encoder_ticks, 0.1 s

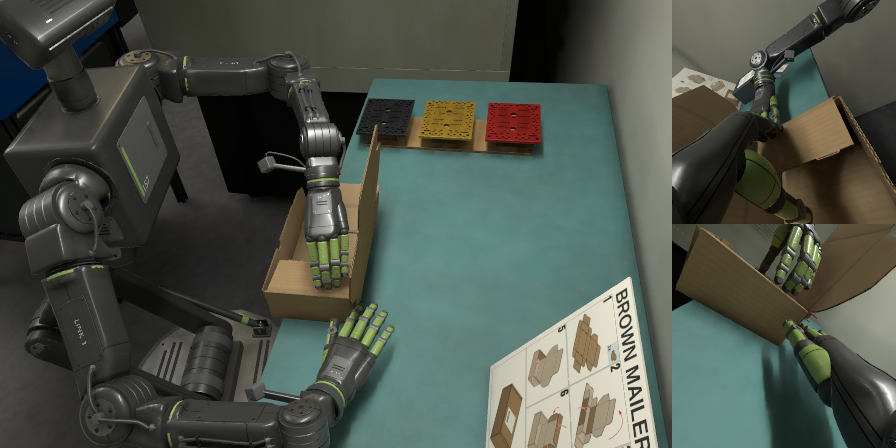R joints 24 49 -11 75 112 -77 -77, 487 -318 835, 16 44 -89, 33 82 46, 30, tips 56 104 74, 27 144 96, 5 153 102, -18 145 97, -40 123 85. L joints 82 10 -84 87 93 -49 -15, 437 -161 932, 1 -17 -99, -5 98 -17, 96, tips 15 12 123, 21 -106 124, 4 -106 126, -13 -107 122, -28 -103 103. Torso joints 374. Base. Camera 579 -836 1690, -11 71 -69, 99 5 -11
2320,2603,1920,2896,3318,1168,1176,30,56,104,74,27,144,96,5,153,102,-18,145,97,-40,123,85,2978,2163,1095,3034,3102,1495,1873,96,15,12,123,21,-106,124,4,-106,126,-13,-107,122,-28,-103,103,374,0,0,2048

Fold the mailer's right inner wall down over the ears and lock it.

2170,2692,1996,3046,3299,1294,1287,30,56,104,75,28,145,96,5,153,102,-18,145,97,-40,123,85,2980,2159,1088,3027,3101,1486,1876,96,15,12,123,21,-106,124,3,-101,127,-12,-107,122,-28,-105,102,374,0,0,2048
